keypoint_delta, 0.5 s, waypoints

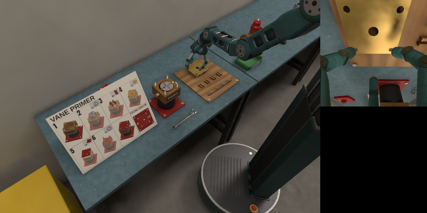R 177 888 1008, -24 95 -19, 18 -15 -97, 72, tips 0 -44 152, 38 22 152, -38 22 153. Base. Camera 950, -2 78 62, 100 2 0

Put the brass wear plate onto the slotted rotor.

R500500500497503516502498484t500483499i513507500m506496501 B500500500
